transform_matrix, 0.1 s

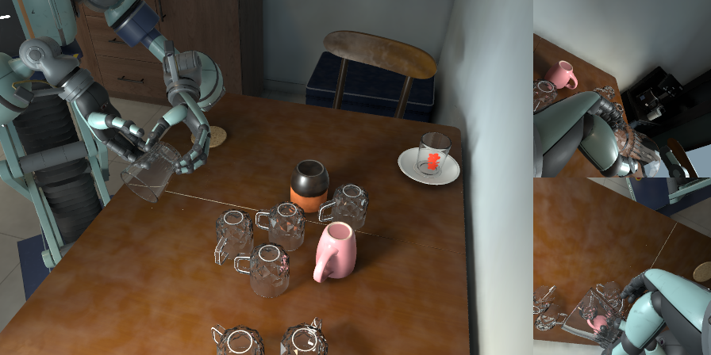R 569 157 255, 79 56 -25, -36 8 -93, 82, tips 15 -2 124, 21 95 126, 4 96 125, -13 96 122. L 603 191 249, 49 -83 -26, -79 -55 26, 51, tips 15 -14 124, 21 -79 125, 4 -81 126, -12 -73 121. Camera 1248 49 731, -68 36 -65, 47 88 -1
right matrix: 0.503 -0.358 0.787 0.569 -0.823 0.079 0.562 0.157 -0.263 -0.930 -0.255 0.255; gripper: 0.082; thumb: 0.015 -0.002 0.124; index: 0.021 0.095 0.126; middle: 0.004 0.096 0.125; ring: -0.013 0.096 0.122
left matrix: 0.358 -0.793 0.493 0.603 -0.076 -0.551 -0.831 0.191 0.931 0.260 -0.258 0.249; gripper: 0.051; thumb: 0.015 -0.014 0.124; index: 0.021 -0.079 0.125; middle: 0.004 -0.081 0.126; ring: -0.012 -0.073 0.121

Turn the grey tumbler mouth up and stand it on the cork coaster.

right matrix: 0.501 -0.365 0.785 0.584 -0.822 0.083 0.563 0.168 -0.271 -0.927 -0.259 0.248; middle: 0.004 0.095 0.125
left matrix: 0.358 -0.793 0.493 0.602 -0.075 -0.551 -0.831 0.191 0.931 0.260 -0.257 0.249; gripper: 0.036; thumb: 0.018 -0.045 0.117; index: 0.020 -0.061 0.122; middle: 0.004 -0.070 0.123; ring: -0.013 -0.070 0.121
